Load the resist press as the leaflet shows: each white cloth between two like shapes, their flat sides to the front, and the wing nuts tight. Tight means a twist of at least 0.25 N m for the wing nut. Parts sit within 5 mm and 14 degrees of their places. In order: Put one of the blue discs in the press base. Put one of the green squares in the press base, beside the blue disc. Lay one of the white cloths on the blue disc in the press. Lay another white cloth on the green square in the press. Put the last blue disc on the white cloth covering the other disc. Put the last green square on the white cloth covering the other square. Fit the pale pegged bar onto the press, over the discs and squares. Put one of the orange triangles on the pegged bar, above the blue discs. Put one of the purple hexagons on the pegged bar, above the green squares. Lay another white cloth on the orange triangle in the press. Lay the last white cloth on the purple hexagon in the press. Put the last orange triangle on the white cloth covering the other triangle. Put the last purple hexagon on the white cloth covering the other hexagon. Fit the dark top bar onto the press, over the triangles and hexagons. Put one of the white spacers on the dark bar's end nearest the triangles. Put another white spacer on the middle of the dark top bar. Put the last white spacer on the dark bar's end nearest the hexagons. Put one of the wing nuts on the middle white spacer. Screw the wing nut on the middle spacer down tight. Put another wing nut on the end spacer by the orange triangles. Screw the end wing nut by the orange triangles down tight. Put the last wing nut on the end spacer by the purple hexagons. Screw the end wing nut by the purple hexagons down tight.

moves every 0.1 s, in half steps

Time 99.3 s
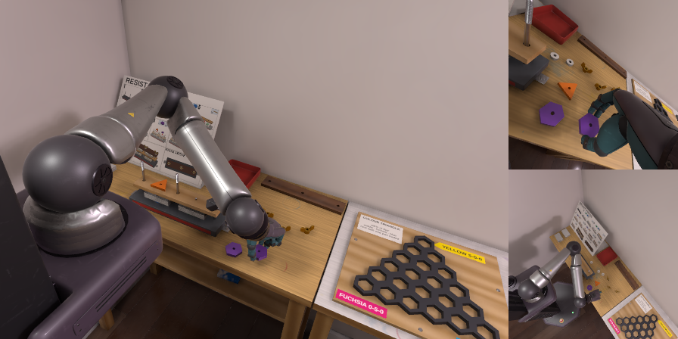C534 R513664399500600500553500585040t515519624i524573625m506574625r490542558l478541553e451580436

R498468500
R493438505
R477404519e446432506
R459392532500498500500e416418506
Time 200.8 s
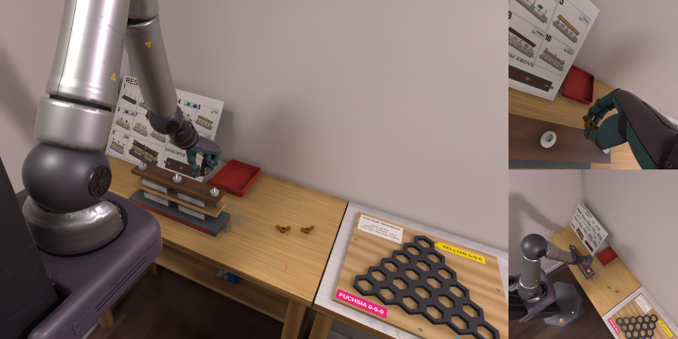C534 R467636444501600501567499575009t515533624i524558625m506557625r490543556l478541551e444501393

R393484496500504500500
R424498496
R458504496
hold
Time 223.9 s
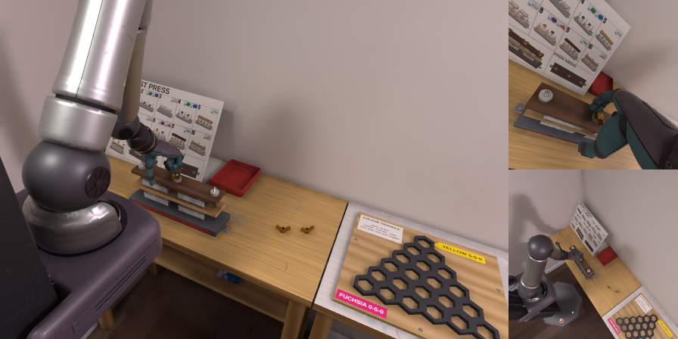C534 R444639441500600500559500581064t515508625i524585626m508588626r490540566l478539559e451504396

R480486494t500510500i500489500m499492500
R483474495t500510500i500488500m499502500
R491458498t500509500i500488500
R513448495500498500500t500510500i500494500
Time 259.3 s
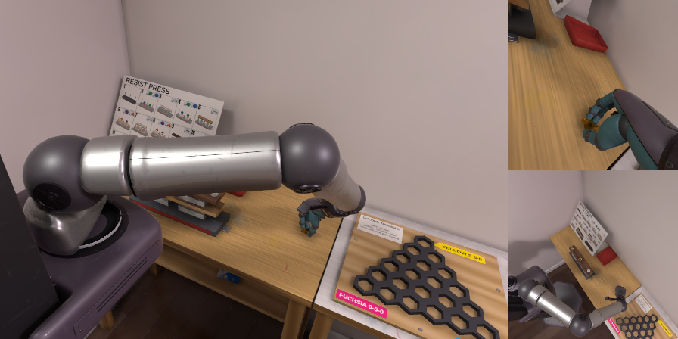C534 R551672429500600500469500595014t515530625i523559626m506559625r490540566l478539559e520563351

Rt500501500i500494500m500495500
Rt500505498i500498499m500499499
Rt500510497i499498498m500498498r500500498l500500498
R498500498t500514496i499497498m499497498r500500497l501500497
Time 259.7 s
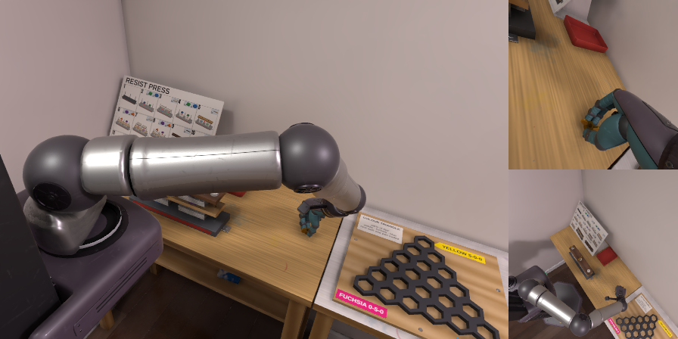C534 R551672429500600500469500595012t516530625i524556626m507557625r490540565l478539559e520563351

Rr500500497
Rt501511497i499495498m500495498r500500497l501501497
Rr500500497
Rr500500497l500501498
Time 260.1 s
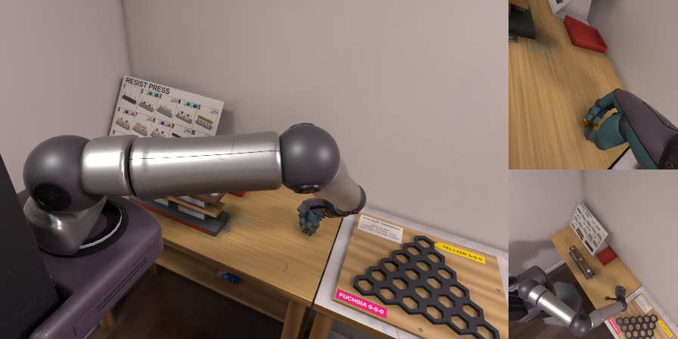C534 R551672429500600501469499595010t515532624i524557625m507558625r490540561l479540555e520564351

Rr500501497l500500498
hold
Rr500501497l500501498
hold
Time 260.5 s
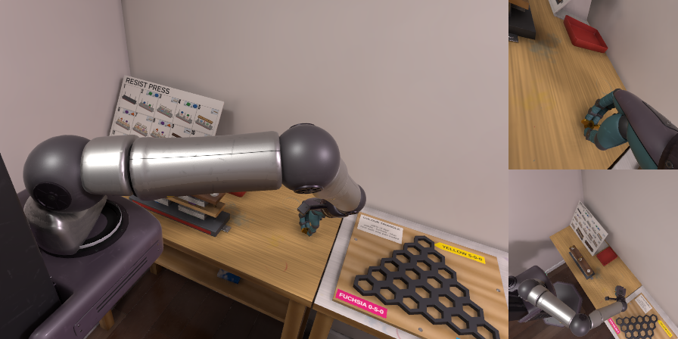C534 R551672429500600501469499595010t515532624i524556625m507558625r490541559l479540553e520564351

R494500501
Rt502510497r500501499l500501499
hold
hold
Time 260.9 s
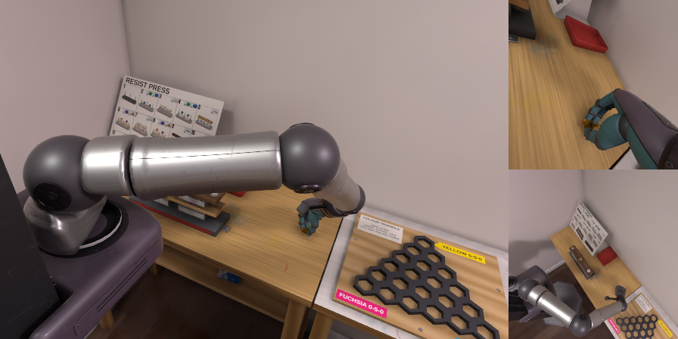C534 R550672429500600501469499595010t515532624i524556625m507558625r490542556l478542551e520563351

hold
R496490499
R496478499
R498460498
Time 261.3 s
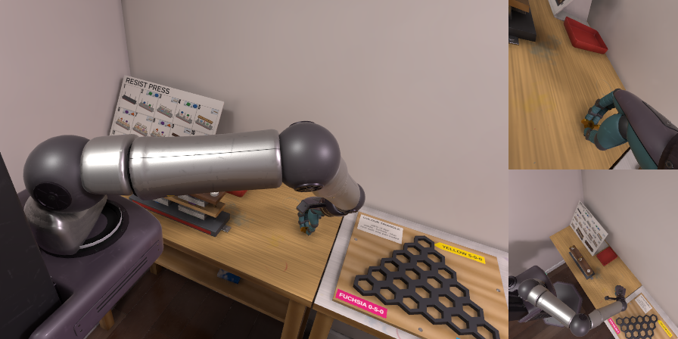C534 R550671429499600500469499595010t515532624i524556625m507558625r490542556l478542551e520563351

R500450498
R498458498
hold
Rt503510497m499494497r499501499
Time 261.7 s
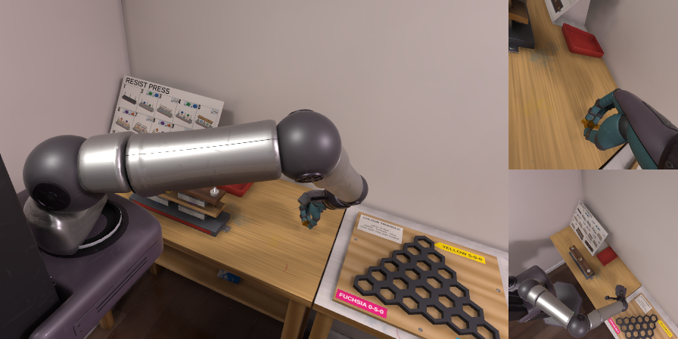C534 R550665429500600501469499595010t515532624i524556625m507558625r490542556l478542551e519558350

hold
hold
R474484501500510500500
R447468502500524500500
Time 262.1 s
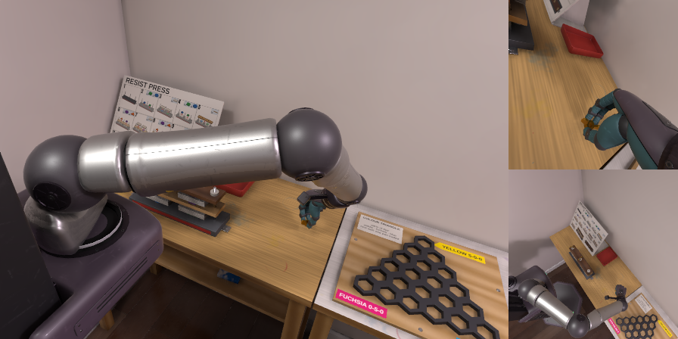C534 R549664429499600501471499596010t517532624i524557625m506557625r489543556l478542551e519557350

R417452502500544500500
R398444501500558498500
R393442503500568500500
R396444500500574500500t500510498i499494498m500495498
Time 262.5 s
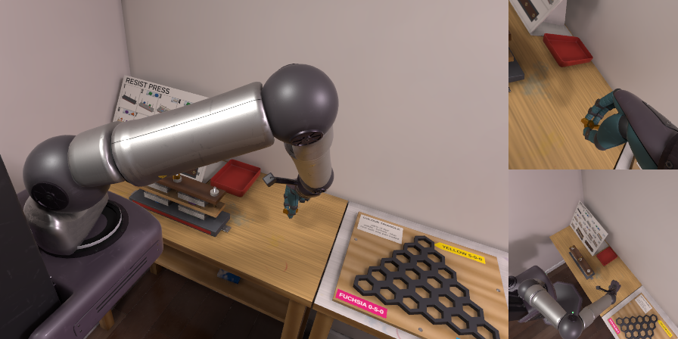C534 R536656430500600501497499600010t517532624i524557625m506557625r489543556l478542551e514541347

R402448501500576500500
R406452500500576500500
R410452499500576500500
R412454499500576500500e430416569
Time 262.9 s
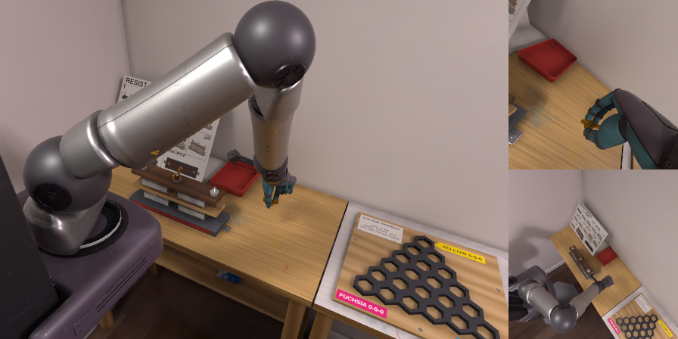C534 R519648430500600501543499590009t515532625i524556625m506557625r489543556l478542551e504525352

R414452498500576498500e425422576
R412454499498576498500e420430581
R410452499498576498500
R408450499498576500500
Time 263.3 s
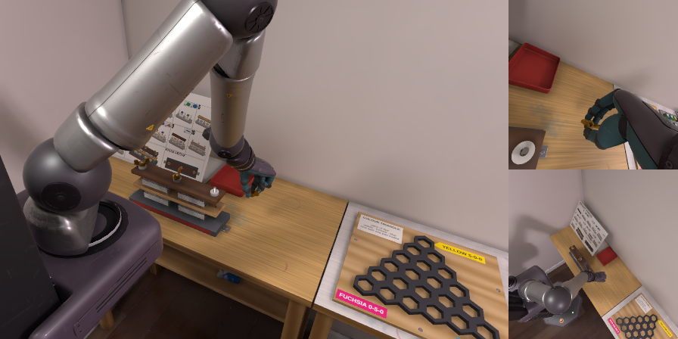C534 R505640431500600501576499565009t515532625i524556625m506557625r489543556l478542551e493514364

R402446501500576500500
R394446502500576500500e416456563
R386452502498568500500e432472558
R389466503498558500500
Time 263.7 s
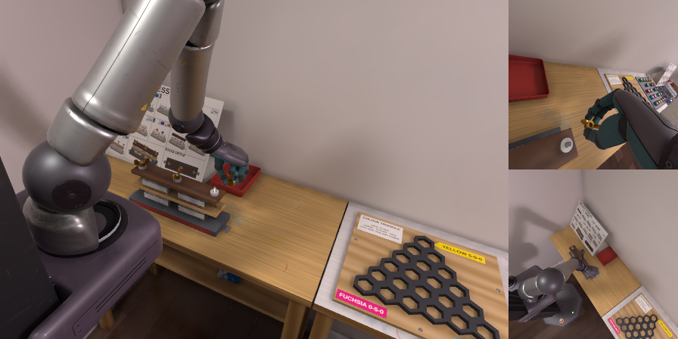C534 R489632431501600501595499530009t515532625i524556625m506557625r489543556l478542551e479506374

R414494500498538500500
R447518500
R476526501
Rt502510497
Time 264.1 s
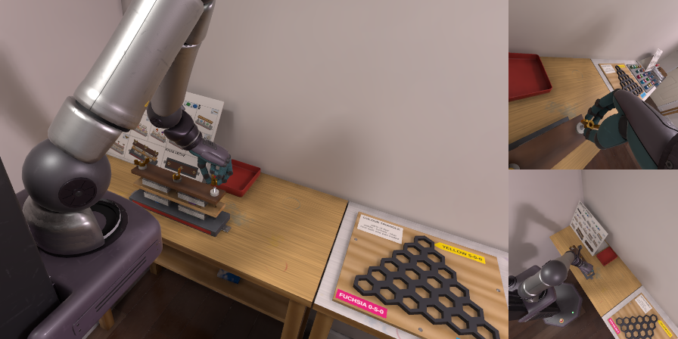C534 R481634431501600500598499517009t515532625i524556625m506557625r489543556l478542551e477508382

hold
hold
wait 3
R502500498
R504500497
